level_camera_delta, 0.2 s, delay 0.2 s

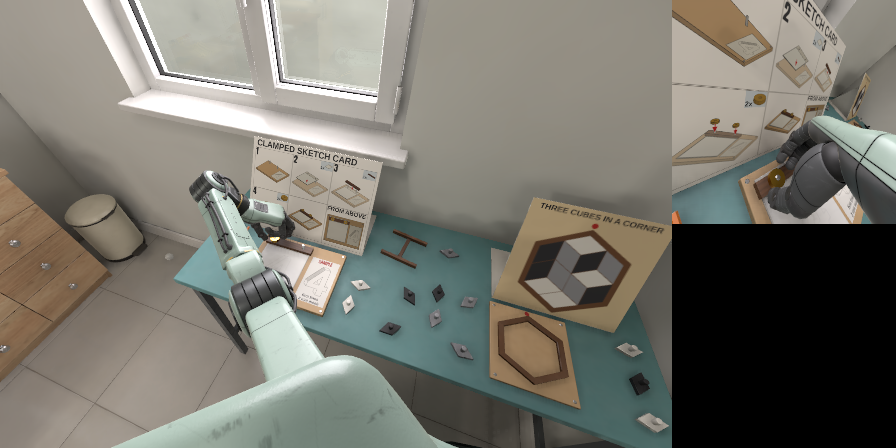R -197 689 576, 0 100 0, 97 0 22, 38, tips 19 28 149, 30 85 150, 8 85 149, -13 48 79. Base. Head 68 48. Camera 1500, 0 74 67, 100 0 0

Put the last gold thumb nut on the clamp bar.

R469459505498460501504t500497500i500502500m500502500r500500500 B500500500
